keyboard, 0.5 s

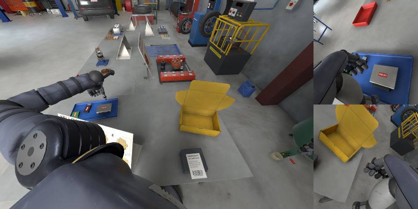R 428 315 53, 0 100 0, 1 0 100, 67, tips 15 6 124, 21 88 126, 4 88 125, -13 89 122, -28 90 109. L -379 503 517, 0 100 0, 81 0 -59, 60, tips 15 -10 124, 21 -84 126, 4 -85 125, -13 -85 121, -27 -87 109. Base. Head 36 49. Camera 1499, 0 75 66, 100 0 0

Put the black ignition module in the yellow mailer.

L> a87 f36 w6 q19
